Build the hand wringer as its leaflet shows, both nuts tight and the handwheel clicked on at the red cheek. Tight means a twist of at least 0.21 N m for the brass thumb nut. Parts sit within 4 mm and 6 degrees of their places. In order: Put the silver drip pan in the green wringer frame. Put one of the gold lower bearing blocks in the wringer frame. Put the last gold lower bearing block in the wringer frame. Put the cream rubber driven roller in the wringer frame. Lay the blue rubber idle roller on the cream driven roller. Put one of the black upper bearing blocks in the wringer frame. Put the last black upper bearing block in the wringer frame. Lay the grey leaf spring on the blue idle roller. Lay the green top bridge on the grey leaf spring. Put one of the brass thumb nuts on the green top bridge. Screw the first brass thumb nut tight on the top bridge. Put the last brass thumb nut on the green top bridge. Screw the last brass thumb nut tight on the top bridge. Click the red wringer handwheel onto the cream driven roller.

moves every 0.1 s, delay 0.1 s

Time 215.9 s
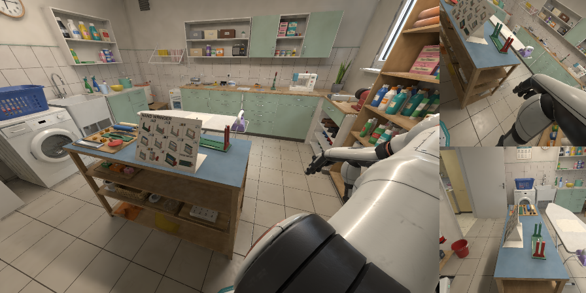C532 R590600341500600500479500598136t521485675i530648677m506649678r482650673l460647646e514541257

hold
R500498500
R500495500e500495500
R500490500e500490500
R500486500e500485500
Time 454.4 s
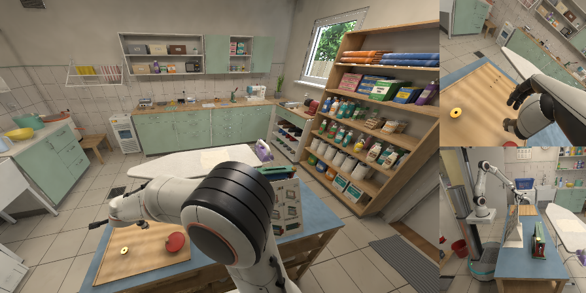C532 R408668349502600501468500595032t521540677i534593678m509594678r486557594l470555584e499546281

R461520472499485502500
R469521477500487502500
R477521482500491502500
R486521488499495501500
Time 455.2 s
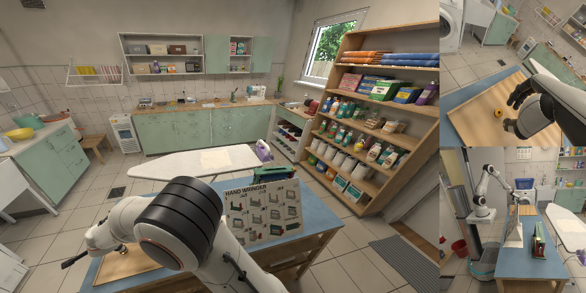C532 R387685334501600500445501584032t522540677i534593678m509594678r486557594l470555584e484554282

hold
hold
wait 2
R502499501
R503499501
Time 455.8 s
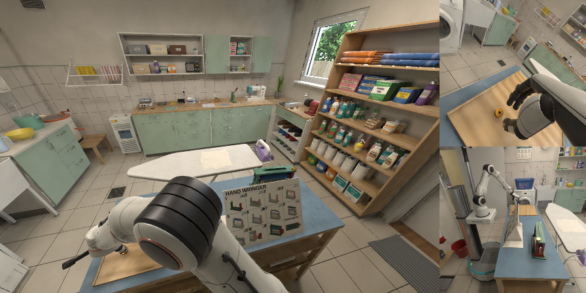C532 R387685334501600500445500584032t522540677i534593678m509594678r486557594l470555584e483554282

hold
R501499500
hold
R500500500
R496504498
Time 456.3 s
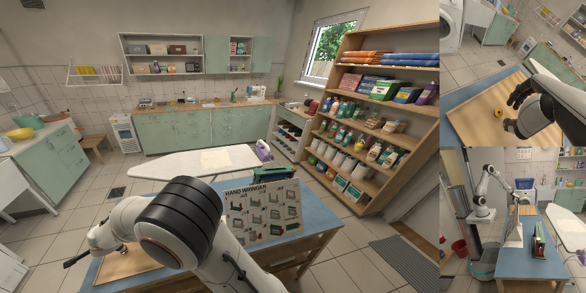C532 R387685334501600500445500584032t522540677i534593678m509594678r486557594l470555584e484554282

R492509497
R491515497
R493519498501499501500
R496518499
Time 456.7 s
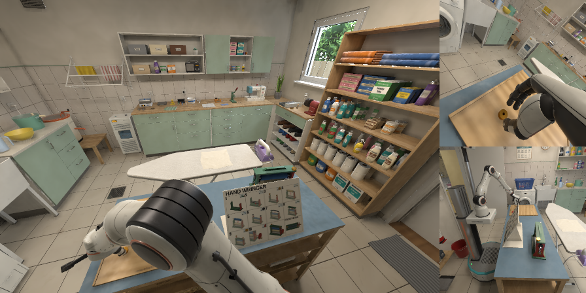C532 R384691333501600500445500584032t522540677i534593678m509594678r486557594l470555584e480556283

R499516499
R501513500
R501510500500500500500
R502505500
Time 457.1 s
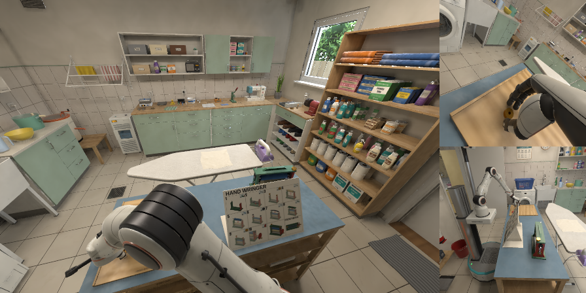C532 R383698333500600501444500583032t522540677i534593678m509594678r486557594l470555584e475560284

hold
hold
hold
Rt500503500i500498500m500498500
Rt500506500i500496500m500496500
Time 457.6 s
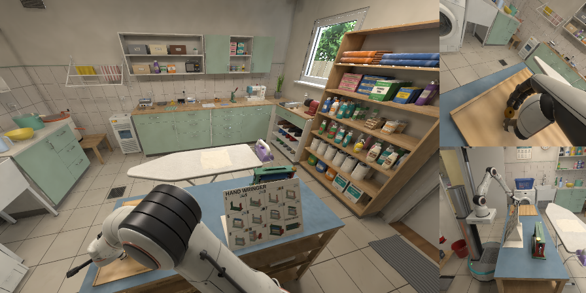C532 R383698333500600501444500583032t522540677i534593678m509594678r486557594l470555584e475561285

Ri500496500m500496500
Rt500505500i500496500m500496500
Rt500500499i499500500m500496500
Rm500496500
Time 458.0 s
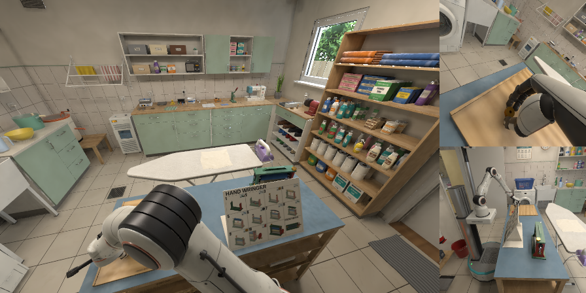C532 R383698333500600501444500583024t522544677i534589678m509589678r486557594l470555584e475561285

Rt500504499i499498500m500500499
Rt500509498i500496499m500499499r500500497l500500498
R501497499t500508499m500500499r500500496l501500496
R502488500t500507499m500498500r500500496l501501496
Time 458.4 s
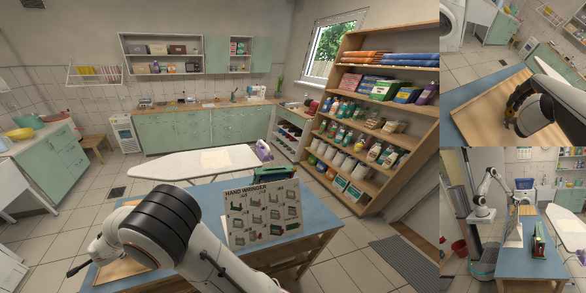C532 R383698333500600501444500583022t521545676i534589678m509589677r486557592l470555583e475561285

R506478503500501500500t501507499i499496499m500497499r500500496l501501496
R515471509500503500500t501508498r500500496l501501496
R525469514500506500500i499495499r500501496
R537469520500508500500t501509498m500496499r500501496l500501497
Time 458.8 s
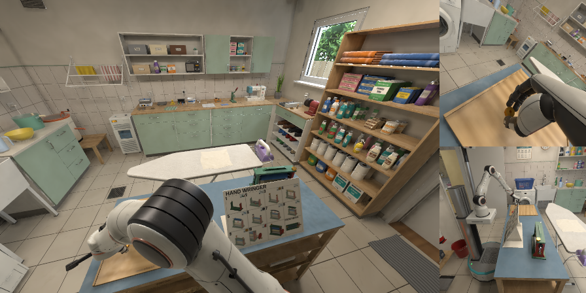C532 R387689336500600501447499585022t522546677i534590678m509589678r486557587l470557578e480556284

R545471525500510500500i499494498m500496498r500501496l500501497
R551474529499510500500t501509497r499501496l500501497
R552476530499509499500r499501497l500501497
R554478531500509499500t501510497m500497499r499502498
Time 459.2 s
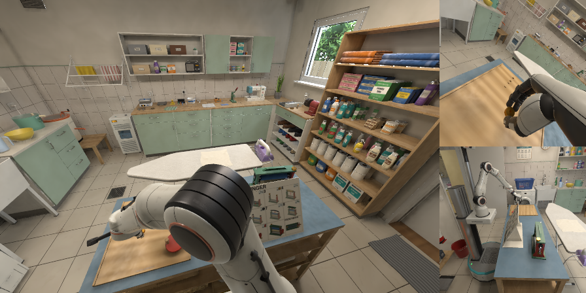C532 R406677347499600500460499591021t522546677i534589678m509588677r486558582l470558574e494548282

R554479531500509499500
R555481531500508498500r500502498l500501499
R555482532500508498500
R555483532501508499500
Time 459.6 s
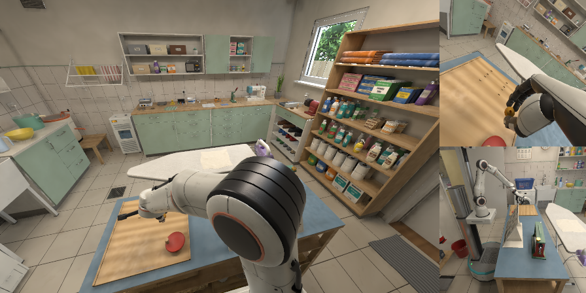C532 R429669361499600500471500596021t522546676i534589678m509588677r486560580l469559572e509543280

R554483531501508499500
R555484531500508499500
R555485532500507499500
R556485533501507499500
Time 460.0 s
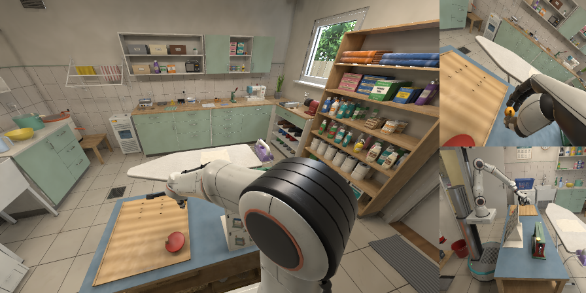C532 R449663372499600500481500598021t522546676i534589678m509588677r486560579l469560572e518541277

R556485532501508498500
R556486531500508498500
R556485532501507499500
R555486533501507499500
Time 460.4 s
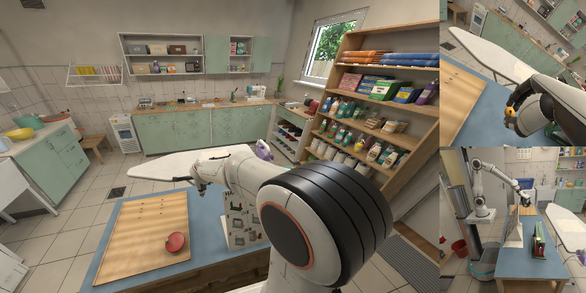C532 R476656388499600499493501600021t522546676i534589678m509588677r486560579l469560572e523540275

R556487532501508499500
R556488533501508499500
R557488533501508498500
R556489532501508498500
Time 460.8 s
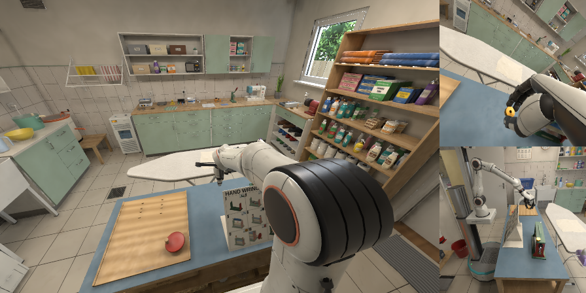C532 R499651402499600500504500600021t522546676i534589678m509588677r486560579l469560572e525540278

R557489532501508499500
R557490532501509499500
R557491533501509499500
R556493533501509498500
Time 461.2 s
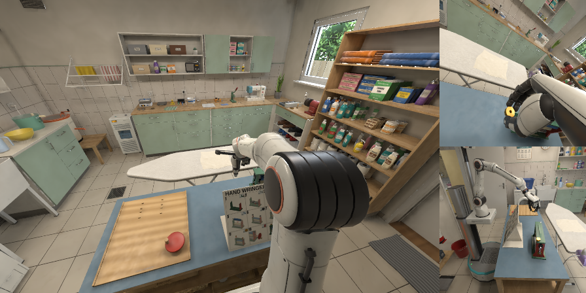C532 R523647416499600499516501599021t522546676i534589678m509588677r486560579l469560572e527542286

R555494531501510498500
R550496528501510499500
R545499526501510499500
R537504521501509498500
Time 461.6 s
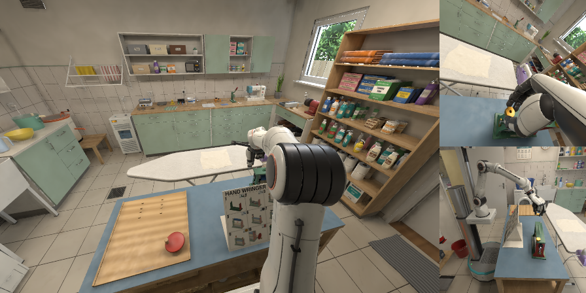C532 R545645429499600499530501595021t522546676i534589678m509588677r486560579l469560572e531546298

R529508516501507498500
R518512510501505499500
R509513505
R503509501
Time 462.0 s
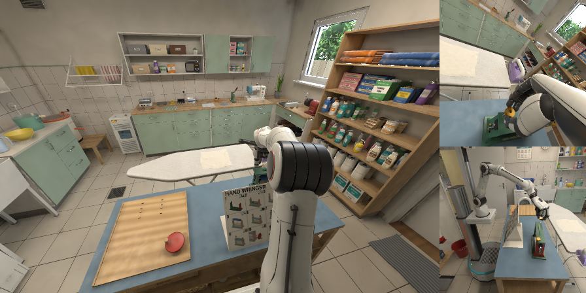C532 R556649435499600499539501592021t522546676i534589678m509588677r486560579l469560572e534550306

hold
hold
hold
hold
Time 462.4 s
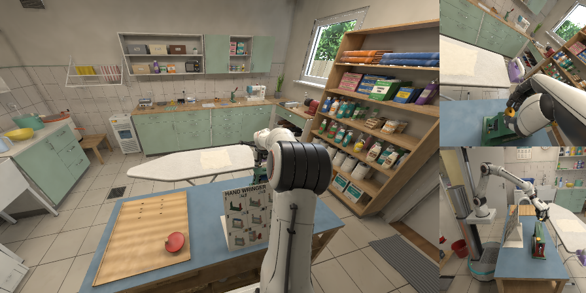C532 R556651435500600500539500592021t522546676i534589678m509588677r486560579l469560572e535550307

hold
R499500499
hold
R499499498
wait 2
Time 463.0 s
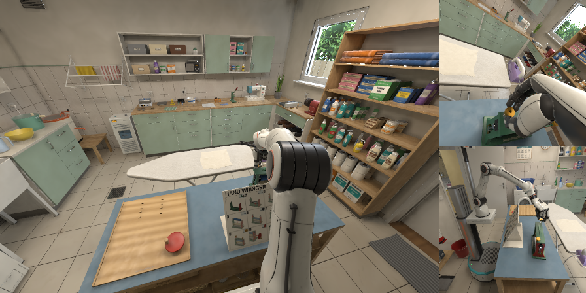C532 R556651435500600500539500592021t522546676i534589678m509588677r486560579l469560572e535550307

hold
R500501499
R500502499
R500503499
R500502499
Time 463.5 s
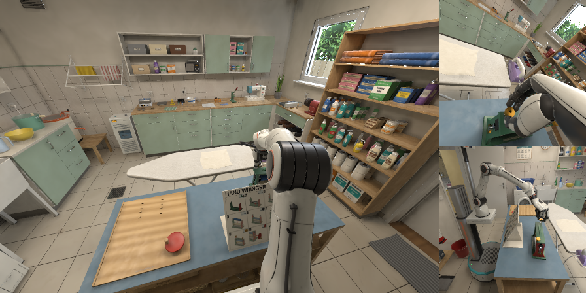C532 R556652435500600500539500592021t522546676i534589678m509588677r486560579l469560572e535550307

R500502499
R500502499t501509498i499494498r499501500
R500502499
R500502499
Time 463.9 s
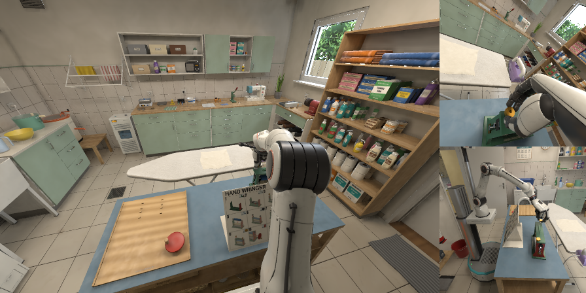C532 R556653435500600500539500592021t522546676i534589678m509588677r486561579l469560572e535551308

R500502499
R500502499
R500502499
R500502499
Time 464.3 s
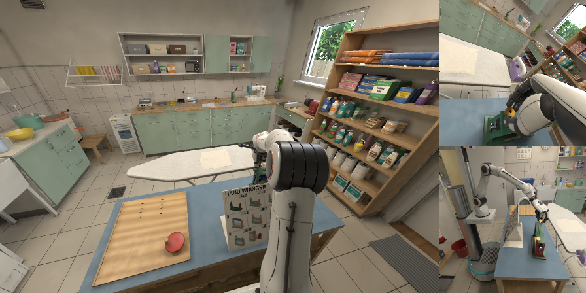C532 R556655435500600500539500592021t522546676i534589678m509588677r485561580l469560572e535551308

R500502498
hold
R500499499
hold
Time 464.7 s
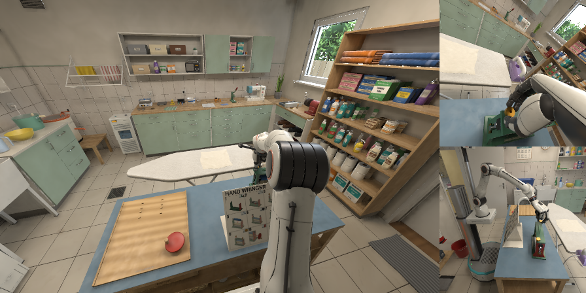C532 R556655436500600500539500592021t522546676i534589677m509588677r485561580l469560572e535551309

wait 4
R500499498t500503499i500499499m499499499r500499501l500500501
Rt500496500i502504500m497504500r500499503l500499502
Rt499495500i503503500m498504500r500499504l501499503
Rt496496500i505500500m502505500l501499503
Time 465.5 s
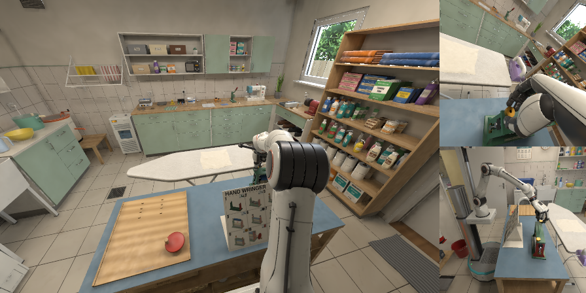C532 R556655435500600500539500592025t522544676i535591677m507590677r485560582l468559574e535551308

Rt493499500i506496500m506504500r500500503
Rt491501500i507494500m508504500l501500502
Rt493503500i504495500m506502500r500500502
Rt498506500i500495500m504498500l501500502
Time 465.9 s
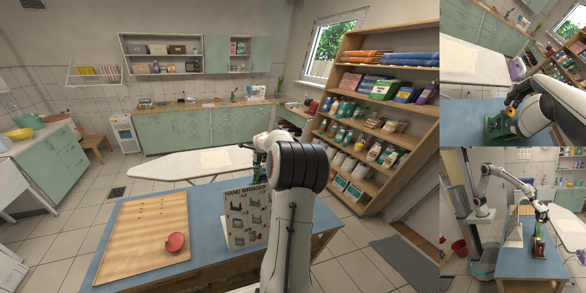C532 R556655435500600500539500592028t513542676i543587677m514596677r485560585l469558577e535551308

Rt502510499i496494499m502494499r500499501
Rt504512498i495493499m500492499r500499501
Rt505508499i496496499m499493499
Rt506507499i496497499m498494499r500500501
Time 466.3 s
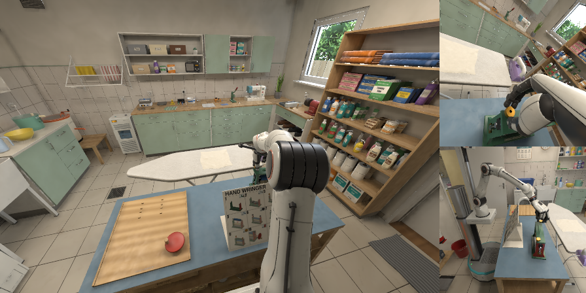C532 R556655435500600500539500592018t513548676i541583678m517592677r486559587l469558578e535551308

Rt508507498i495498498m496494498
Rt509507498i494499498m494493498l500500501
Rt510508498i493499499m493492499
Rt510509498i493498499m494491499r500500501
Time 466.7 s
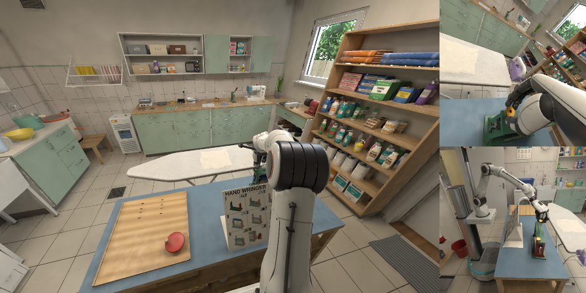C532 R556655435500600500539500592021t518546677i536588678m512590677r486559587l469558579e535551308

Rt509510498i493497499m495491499
Rt508510497i493497498m496491498
R499499499t506511497i494496498m497492498
Rt504500499i497501499m497498500
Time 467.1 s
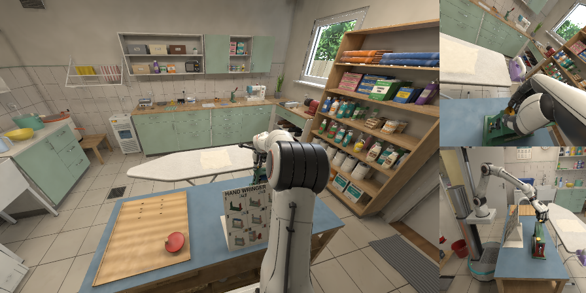C532 R556655435500600500539500592019t529547677i527592678m505583677r486559588l469558579e535551308

Rt503497500i500504500m495502500
Rt502496500m496503500
Rt497496500i506502500m500506500
Rt488496500i511497500m507509500
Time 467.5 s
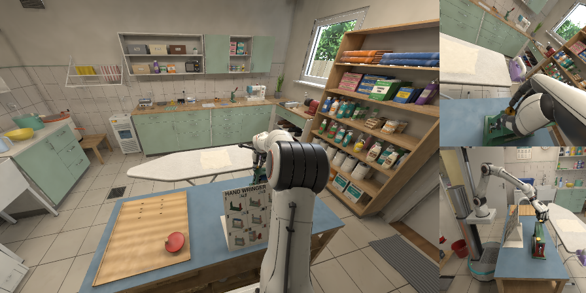C532 R556655435500600500539500592024t532544677i526596678m500584677r486559588l469558579e535551308

Rt482499500i515492500m513511500
Rt483501500i512490500m514508500
Rt491504500i505492500m509502500
Rt499508499i499493499m504496499
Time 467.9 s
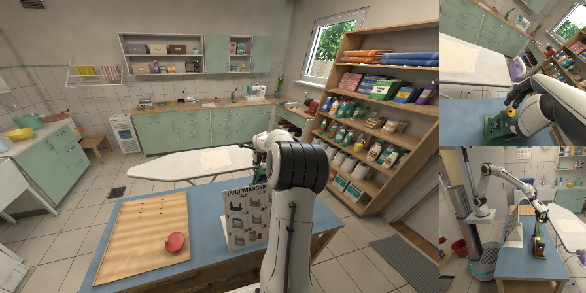C532 R556655435500600500539500592027t513542677i543587678m514596677r486559588l469558579e535551308

Rt503512498i495493498m500493499
Rt506510499i496495499m499492499
Ri496497499
Rt507507498i496498499m497494498
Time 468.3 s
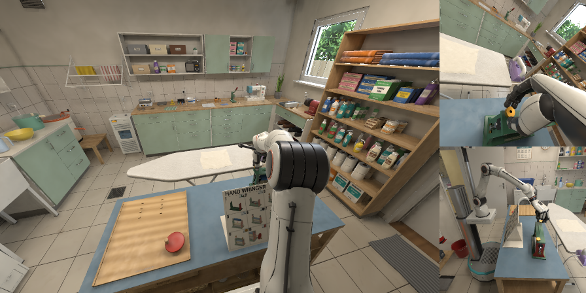C532 R556655435500600500539500592019t513547677i540583678m516592677r486559588l469558579e535551308

Rt508507498i495499499m495493499
Rt510508498i494499499m494492499
Rt510509498i493499499m494491499
Rt509510497i492498498m494491498
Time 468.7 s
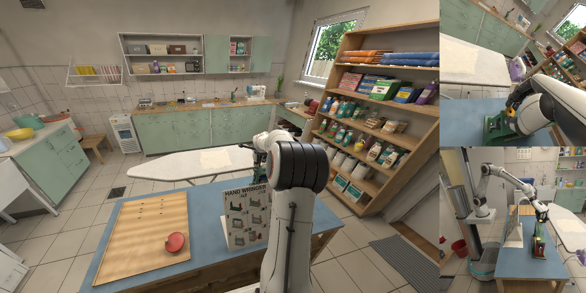C532 R556655435500600500539500592021t520546677i535588678m511589678r486559588l469558579e535551308

Rt508510497i492497498m495491498
Rt507511497i494496498m497491498
Rt504501500i497501500m497497500
Rt503498500i499503500m496500500
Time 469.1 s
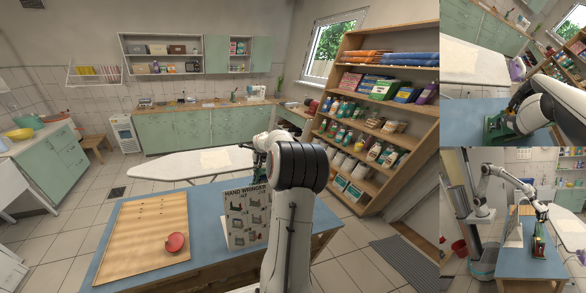C532 R556655435500600500539500592018t530547677i526592678m504582677r486559588l469558579e535551308

Rt503496500i500504500m495503501
Rt500496499i503503499m498504500
Rt492496500i509499500m504508500
Rt484498500i514494500m511510500
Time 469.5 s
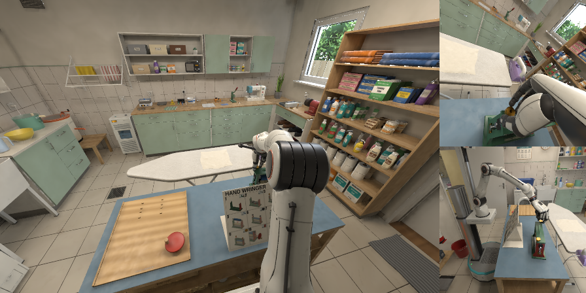C532 R556655435500600500539500592026t531543676i528596677m500585677r486559588l469558579e535551308

Rt482500500i514491500m515510500
Rt488503500i508491500m511505500
Rt496507499i501493499m506498499
Rt502511499i496493499m502493499
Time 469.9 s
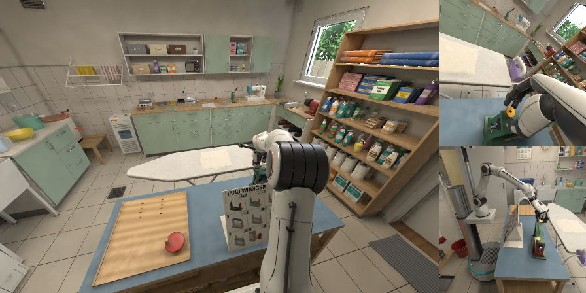C532 R556655435500600500539500592026t512543677i543586678m515596677r486559588l469558579e535551308

Rt503512499i495494499m500492499
Rt505508499i496496500
R500500499t506508498i497497499m497494498
Rt508507498i496498499m496493498
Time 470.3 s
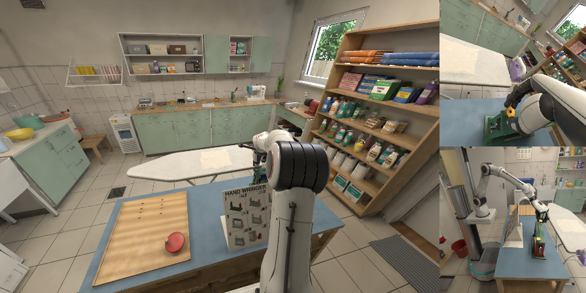C532 R556655435500600500539500592019t513547677i540584678m517592677r486559588l469558579e535551308

Rt509508498i494499498m494493498
Rt510508498i493500499m493492499
Rt511509497i492499498m493491498
Rt510510497i493498498m495490498
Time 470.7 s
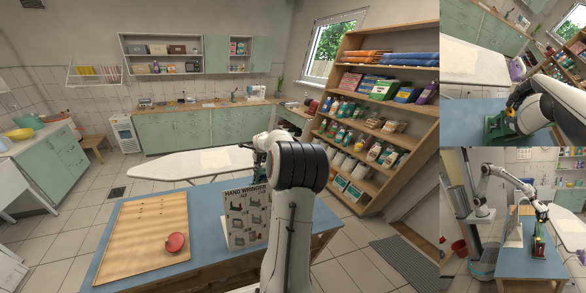C532 R556655436500600500539500592021t521546677i534589678m509588677r486559588l469558579e535551308

Rt508511497i493497498m496491498
Rm498492499
Rt503500500i498502500m497499501
Rt503496500i500505500m495502501
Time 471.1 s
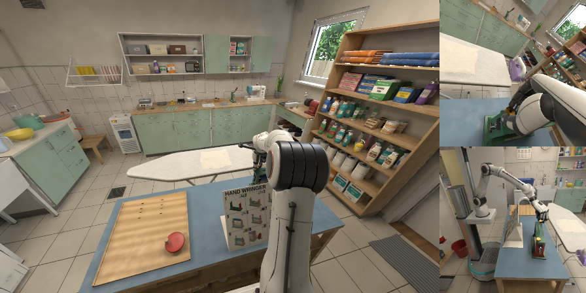C532 R556655435500600500539500592018t530547676i525592677m504581677r486559588l469558579e535551308

Rt501496500i502504500m496504500
Rt495496500i507501500m501507500
Rt487497500i512496500m509510500
Rt482499500i514491500m514510500
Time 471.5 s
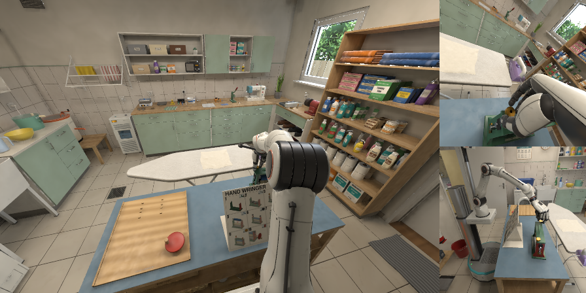C532 R556655435500600500539500592027t528543677i530595677m501587677r486559588l469558579e535551308

Rt485502500i511491500m513507500
Rt493505500i504492500m508501500
Rt500509499i498493499m503495499
Rt503512498i495493499m500492499
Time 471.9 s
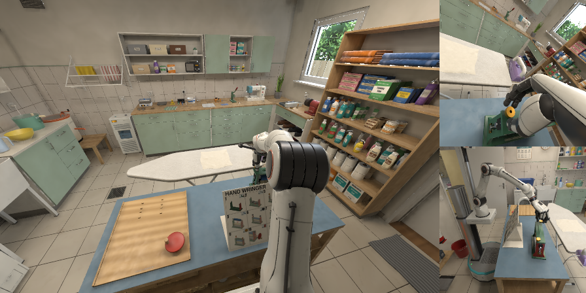C532 R556655435500600500539500592023t512545677i543585677m516595677r486559588l469558579e535551308

Rt505509498i496496499m499493498
Rt506508498i496497499
Rt507508498i496498499m497494498
Rt508508499i495499499m495493499
Rt510508498i494500499m493492499
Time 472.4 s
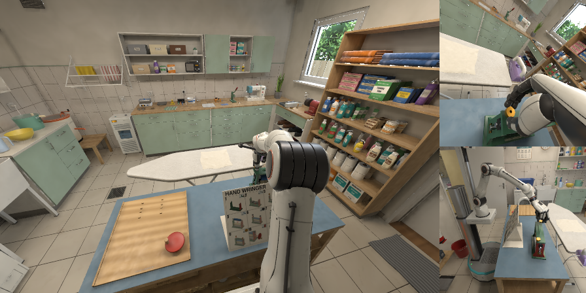C532 R556655435500600500539500592020t514547676i539584678m516591677r486559588l469558579e535551308

Rt511509498i492499499m493491499
Rt510510497i492498498m494490498
Rt508510497i493497498m496491498
Rt506511497i495496498m497492498
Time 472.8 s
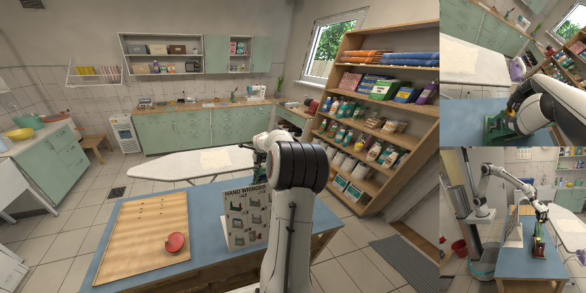C532 R556655435500600500539500592021t525546677i531590678m507586677r486559588l469558579e535551308

Rt504501500i497501500m497498500
Rt503498500i499504500m496501500
Rt503496500i500505500m496503501
Rt498496499i504502499m499505500
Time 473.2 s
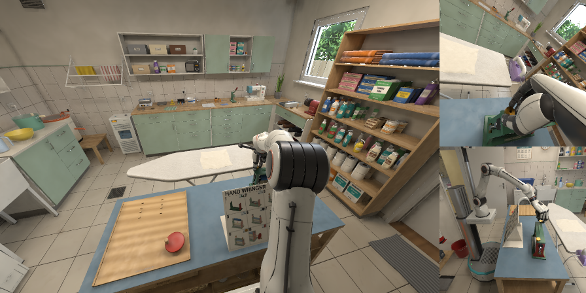C532 R556655435500600500539500592020t531546677i525593678m502582677r486559588l469558579e535551308

Rt490496500i510498500m505509500
Rt483498500i515493500m512510500
Rt483501500i513491500m514509500
Rt489504500i507491500m510503500
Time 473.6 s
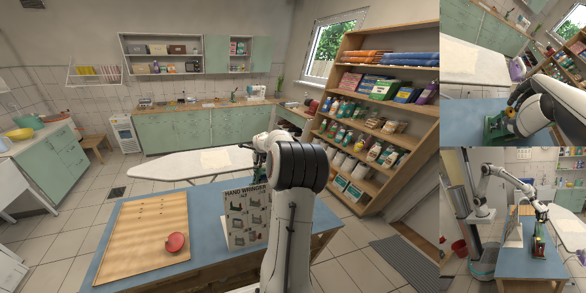C532 R556655435500600500539500592029t522541677i536593678m506592677r486559588l469558579e535551308

Rt497508499i500493499m505497499
Rt503511499i496493499m501493499
Rt504511498i495494499m500493499
Rt506508499i496497500m499494499
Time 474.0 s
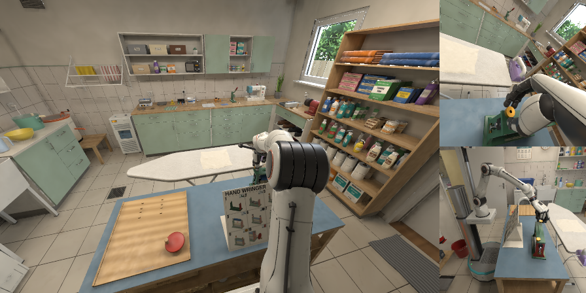C532 R556655435500600500539500592020t512547676i542584677m516593677r486559588l469558579e535551308

Rt507507499i496498499m497494499
Rt508507498i495499498m495493498
Rt509508497i494499498m494493498
Rt510509497i493499498m494492498
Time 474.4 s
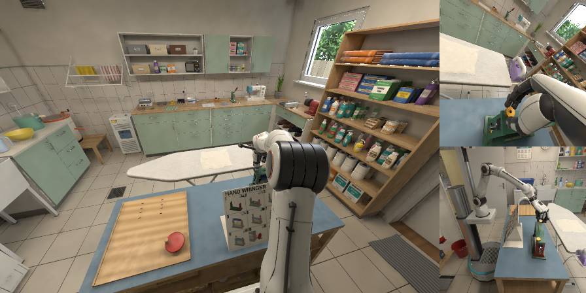C532 R556655435500600500539500592020t515546677i538586678m514591677r486559588l469558579e535551308

Rt510509498i493498499m494491499
Rt509510498i493498499m495491499
Rt507511498i494497499m496491499
Rt505511497i495496498
